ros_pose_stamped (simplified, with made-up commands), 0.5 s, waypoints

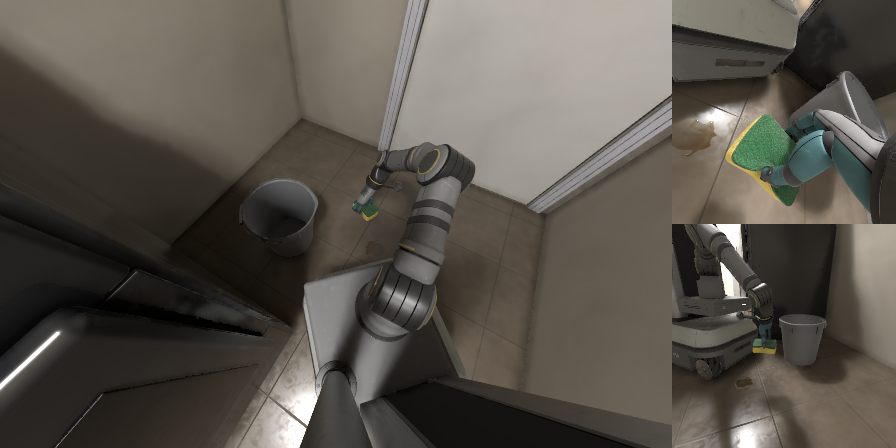R 458 -96 213, 7 -12 -99, -34 93 -14, 40, tips 13 11 105, 17 63 106, 4 64 106. Camera 4 141 968, 47 -12 -87, -25 -97 0
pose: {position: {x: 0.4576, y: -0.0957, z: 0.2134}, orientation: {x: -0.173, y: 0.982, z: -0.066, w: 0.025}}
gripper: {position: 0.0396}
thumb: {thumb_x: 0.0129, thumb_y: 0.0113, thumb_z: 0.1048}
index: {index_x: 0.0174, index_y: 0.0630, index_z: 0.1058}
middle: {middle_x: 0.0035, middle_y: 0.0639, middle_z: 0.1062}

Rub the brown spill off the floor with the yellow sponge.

pose: {position: {x: 0.4044, y: -0.1585, z: 0.0996}, orientation: {x: -0.247, y: 0.967, z: -0.055, w: 0.033}}
gripper: {position: 0.0236}
thumb: {thumb_x: 0.0133, thumb_y: 0.0200, thumb_z: 0.1049}
index: {index_x: 0.0174, index_y: 0.0585, index_z: 0.1049}
middle: {middle_x: 0.0036, middle_y: 0.0597, middle_z: 0.1054}
